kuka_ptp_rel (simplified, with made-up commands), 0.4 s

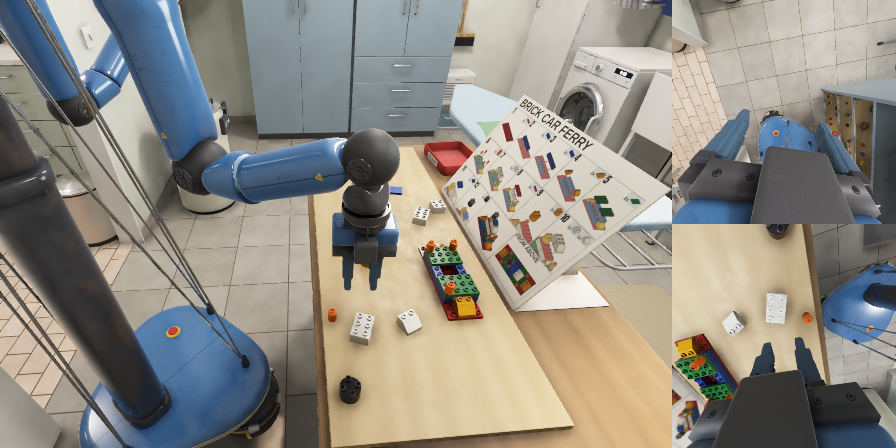R joints 81 4 110 0 -113 63, 141 -577 94, 0 0 -100, -59 81 0, 31. L joints 15 -3 129 0 -114 5, 413 304 159, 20 5 -98, 34 -94 2, 94. Torso joints 780. Base. Camera -226 -781 531, 65 45 -61, 59 -81 2

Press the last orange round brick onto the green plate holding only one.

R: PTP_REL {A1 5.17, A2 -5.61, A3 -0.63, A4 -0.02, A5 6.27, A6 -4.69}
L: PTP_REL {A1 -0.02, A2 0.12, A3 -0.23, A4 -0.01, A5 0.05, A6 0.01}
